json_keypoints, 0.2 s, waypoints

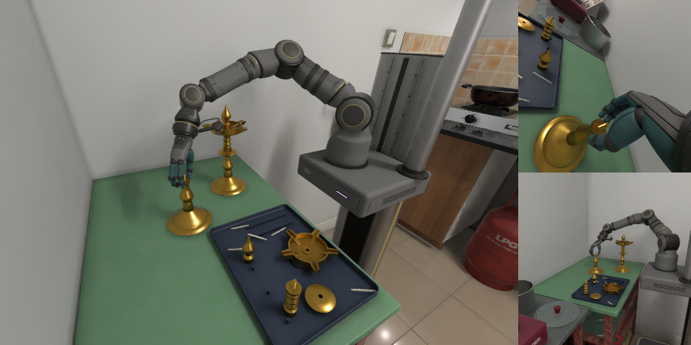R 569 -80 144, 0 -1 -100, 66 75 -1, 31, tips 13 17 104, 18 61 105, 3 61 106. Base. Camera 664 483 467, -44 -76 -48, -88 48 4
{"arm": {"points": [568.8, -79.0, 263.9, 551.7, -99.4, 144.2, 585.4, -61.3, 143.7], "thumb": [12.6, 17.4, 104.3], "index": [18.1, 61.0, 105.4], "middle": [3.1, 60.8, 105.7]}, "base": [0.0, 0.0, 0.000]}

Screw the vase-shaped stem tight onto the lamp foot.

{"arm": {"points": [568.1, -80.7, 263.0, 551.7, -100.9, 143.1, 583.7, -61.5, 142.9], "thumb": [12.5, 17.3, 104.3], "middle": [3.1, 61.4, 105.9]}, "base": [0.2, -0.2, 0.000]}
